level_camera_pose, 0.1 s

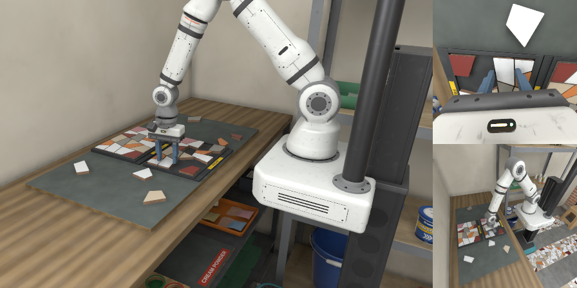R -146 531 1075, 0 100 1, -96 0 29, 46. Base. Camera 573, 1 40 92, 100 -4 0
R464633519500600501404500529046 B500500500

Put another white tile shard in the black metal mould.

R463632518500600501405500530056
